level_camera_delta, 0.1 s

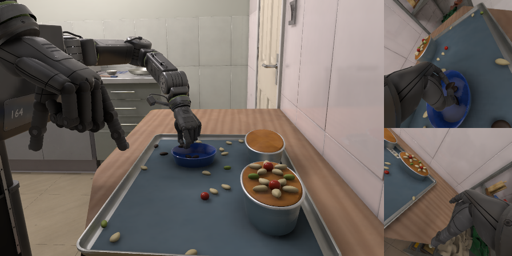R -129 108 322, 0 100 0, 100 0 -7, 61, tips 12 -11 103, 13 89 104, 5 36 62, -8 33 55, -18 33 50. L -28 300 826, 0 100 0, -42 0 91, 4, tips 15 -26 90, 16 -49 91, 6 -38 54, -8 -35 49, -18 -35 44. Base. Camera 1273, -1 28 96, 100 2 0

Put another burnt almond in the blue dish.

R500500500t500500500i500499500m500500500l500500500 L500519500500500500496t501497498i500503498m500500500r500500500l500501501 B500500500
